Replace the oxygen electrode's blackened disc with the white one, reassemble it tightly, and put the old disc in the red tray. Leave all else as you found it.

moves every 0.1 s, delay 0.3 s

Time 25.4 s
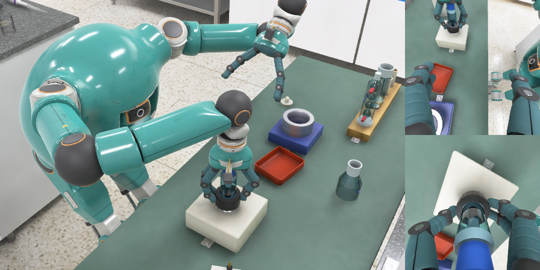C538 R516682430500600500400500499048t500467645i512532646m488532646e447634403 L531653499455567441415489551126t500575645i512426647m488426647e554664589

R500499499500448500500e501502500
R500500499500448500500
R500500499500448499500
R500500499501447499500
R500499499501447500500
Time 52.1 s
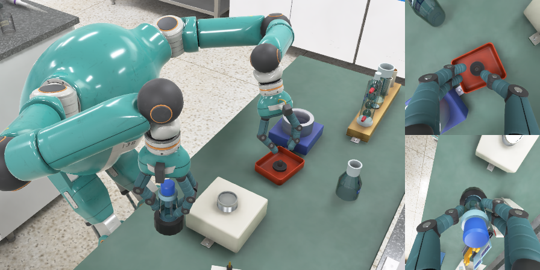C538 R484656397500600500599500488026t500479645i512522647m488522646e418631397 L552684479523592470406514469029t500524646i512480646m488474647e555648567

L511493554501486501500
L511500555502485501500
L511503555502486501500
L511504555502486501500
L511503556501485500500
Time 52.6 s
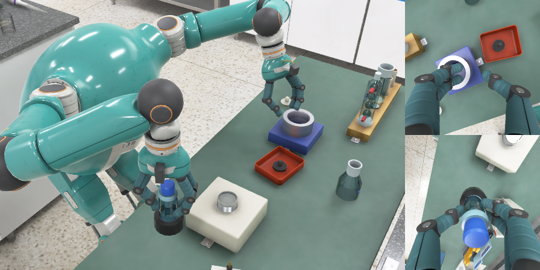C538 R484656397500600500599500488026t500479645i512522647m488522646e417631397 L556673504528593475415513450033t500525645i512476646m488475647e552641587

L511504555501485500500
L511509554502486500500
L510516550502487500500
L507525536501491501500
L504532521501495502500
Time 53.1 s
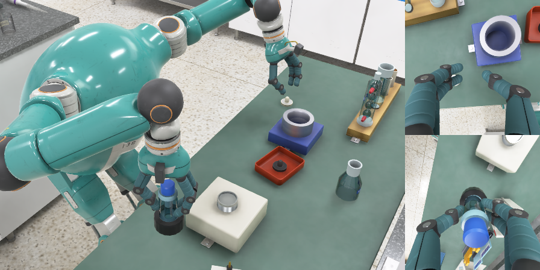C538 R484656397500600500599500488026t500479645i512522647m488522646e417631397 L562675535533593486431513428033t500525645i512476646m488475647e541638614

L503529510
L502521503501499501500
L500510500
hold
hold
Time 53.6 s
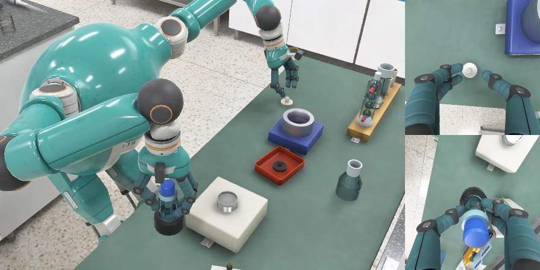C538 R484656397500600500599500488026t500479645i512522647m488522646e417631397 L565689549532594492440513421033t500525645i512476646m488475647e530636628

L503500501
L506501503500499500500
L507502504500498500500
L506501503
L504501502
hold
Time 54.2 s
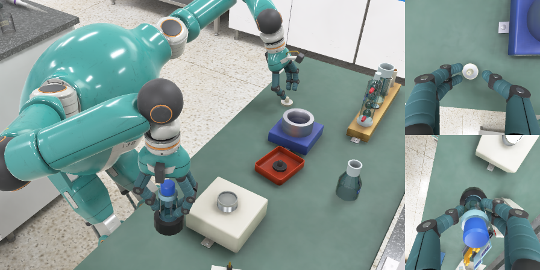C538 R484656397500600500599500488026t500479645i512522647m488522646e417631397 L566691550532594492441513420033t500525645i512476646m488475647e530636627

hold
hold
L500505500t500495500i500504500m500506499
L500510500
L500513500500499501500m500505500
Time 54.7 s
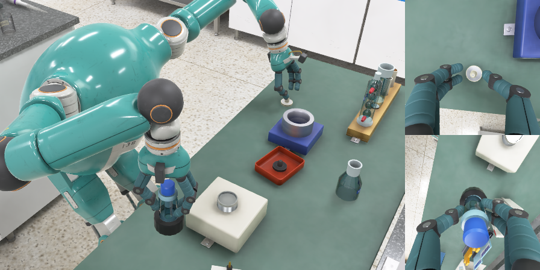C538 R484656397500600500599500488026t500479645i512522647m488522646e417631397 L568692551532594493442513420033t500525645i512476646m488475647e530636628

L500512500t500495500i500504500m500504500
L500510500500500500500t500495500i500504500m500504500
L500507500m500505500
Lt500495500i500504500m500504500
Lt500495500i500504500m500504500
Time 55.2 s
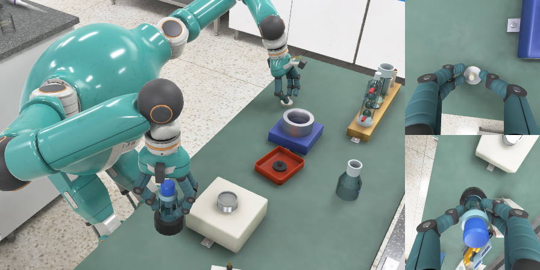C538 R484656397500600500599500488026t500479645i512522647m488522646e417631397 L568697551531595493442513419021t500519645i512480646m488481646e530637627

Li500504500m500505500
Lt500501500i500504500m500500499
Li500504500m500499500
Li500504500m500498500
Li500504500
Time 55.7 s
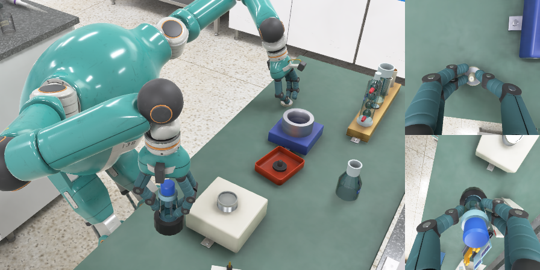C538 R484656397500600500599500488026t500479645i512522647m488522646e417631397 L568698551531595493442513419010t500513646i512486646m488486647e530637627

Li500504500
Li500504500
Li500504500
Lt500499500i500499500
Lt500495498i500502499m500503499
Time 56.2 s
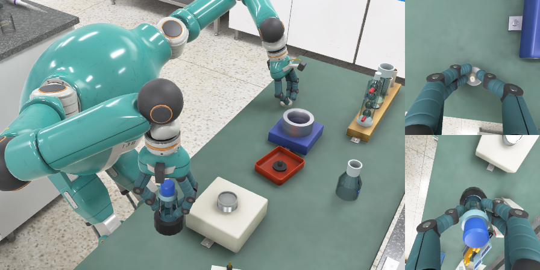C538 R484656397500600500599500488026t500479645i512522647m488522646e417631397 L568698551531595493442513419010t500515646i512491646m488485646e530637627

Lt500491497i500504498m500506498
Lt500498500i500502500m500502500
Lt500502501i500499501m500500501
L500499500t500499500i500501500m500503499
Lt500494497i500503498m500506497
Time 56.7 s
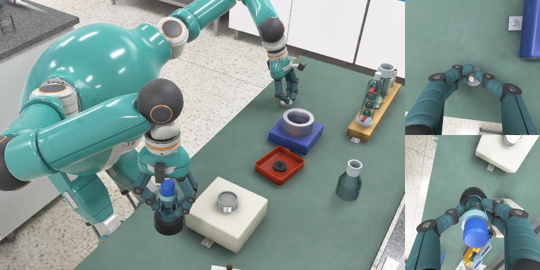C538 R484656397500600500599500488026t500479645i512522647m488522646e417631397 L568698551531595493442513419003t500511644i512495645m488486646e530637627

Lt500492496i500505497m500507497
Lt500492497i500505498m500507498
hold
Lt500494498
Lm500509497
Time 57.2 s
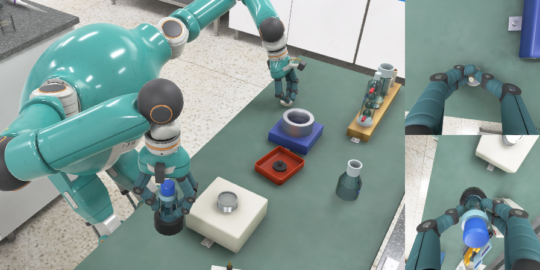C538 R484656397500600500599500488026t500479645i512522647m488522646e417631397 L568698551531595493442513419001t500510644i512498644m488487646e530637627

hold
L500499500
L500498500
L500495500
L500491500
L497484494500501500500
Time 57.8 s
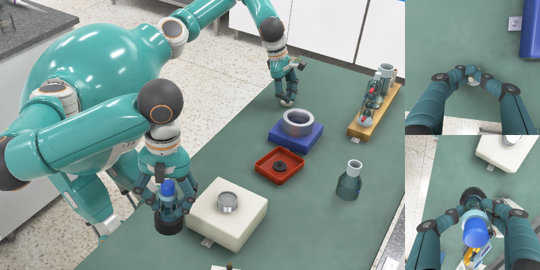C538 R484656397500600500599500488026t500479645i512522647m488522646e417631397 L568698551531595493442513419000t500510644i512499644m488486646e530637627

Rt500521492i500479492m500482493 L494477487501503500500
L491469480502505500500e515501483
L488462474502506500500
L485461466502508500500
L482467459502510500500
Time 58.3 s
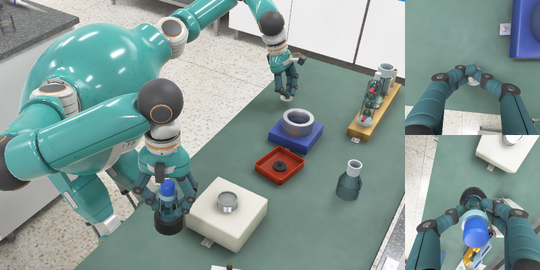C538 R484656397500600500599500488026t500479645i512522646m488522646e417631397 L566691548531595493441514421000t500510644i512499644m488486646e532637626

L479477452501512501500
L477487449501513502500e523500446
L476495448501513502500e518499446
L476498447500513501500e513498448
L476499447500514501500e509499448
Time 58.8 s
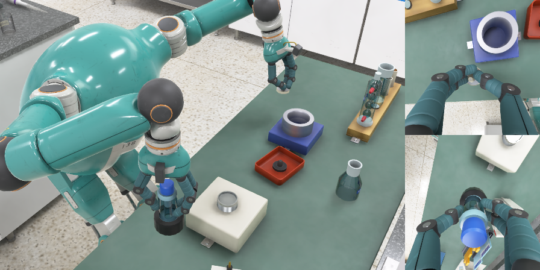C538 R484656397500600500599500488027t500478645i512522646m488521646e418631397 L558673528530595490428516432000t500510644i512499644m488486646e546638606

L476498447499514502500e504497448
L476499447499514502500e499491452
L476498447499514501500e496492453
L476498447499514500500e493495451
L476499447499514500500e491500452
